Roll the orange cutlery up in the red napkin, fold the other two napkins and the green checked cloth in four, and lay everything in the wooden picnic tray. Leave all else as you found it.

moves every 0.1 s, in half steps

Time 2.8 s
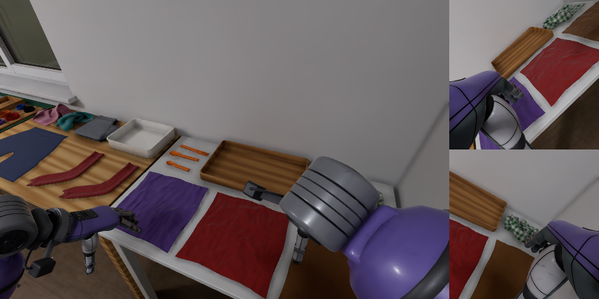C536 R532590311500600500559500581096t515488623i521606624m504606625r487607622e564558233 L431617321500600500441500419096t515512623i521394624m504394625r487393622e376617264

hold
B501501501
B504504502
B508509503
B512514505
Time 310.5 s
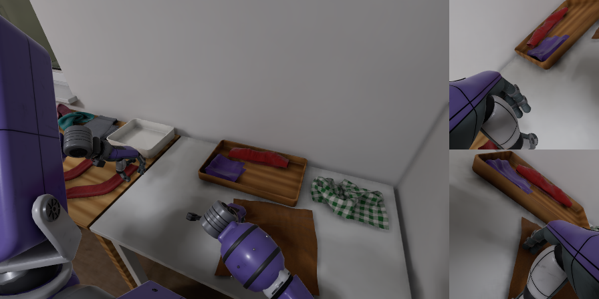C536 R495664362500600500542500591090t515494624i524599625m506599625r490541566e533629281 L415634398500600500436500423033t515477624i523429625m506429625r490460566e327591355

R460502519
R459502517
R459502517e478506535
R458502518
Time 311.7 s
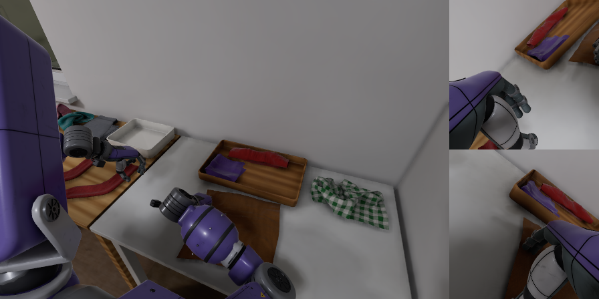C536 R469663374500600500542500591090t515494624i523599625m506600626r490541566e514635303 L415634398500600500436500423033t515477624i523429625m506429625r490460566e327591355

R461502516m500499500
R463502515
R469502515
R477502512
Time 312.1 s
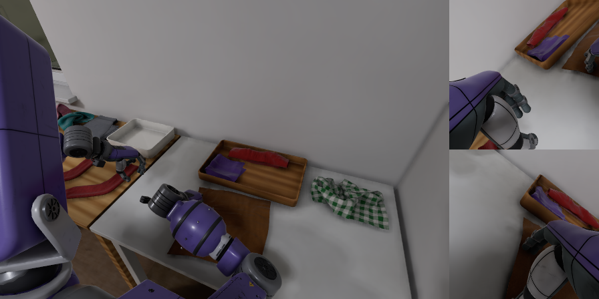C536 R461664377500600500542500591090t515494624i523599625m506599626r490541566e508635309 L415634398500600500436500423033t515477624i523429625m506429625r490460566e327591355

R482502508m501500499
R487502505
R493502503
hold
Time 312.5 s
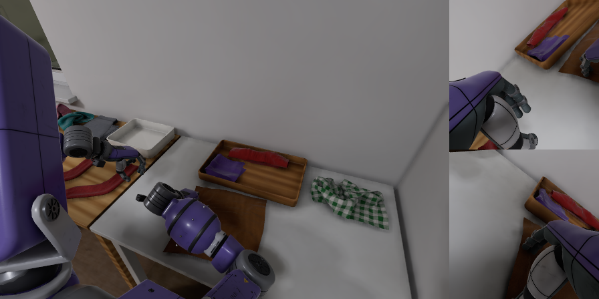C536 R458664379500600500542500591090t515494624i523599625m506599625r490541566e505635310 L415634398500600500436500423033t515477624i523429625m506429625r490460566e327591355

hold
Rm501499501
hold
Rt500504500i500497500m500496501
R500500500t500509500i500491500m500490500
R500498500t500513500i500488500m500488500
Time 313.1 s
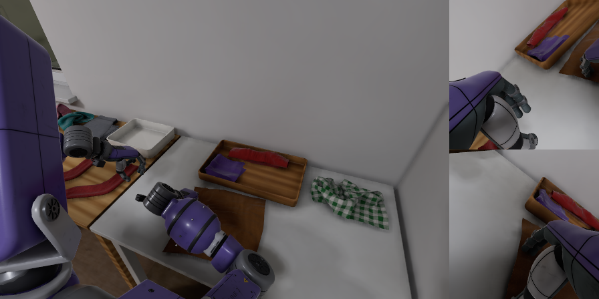C536 R458664379500600500542500591077t515501624i523592625m507593625r490541566e505635310 L415634398500600500436500423033t515477624i523429625m506429625r490460566e327591355

R500494500t500512500i500488500m500488500
R500488500t500512500i500488500m500488500
R500482500t500512500i500488500m500488500
R500480500t500504500i500498500m500498500
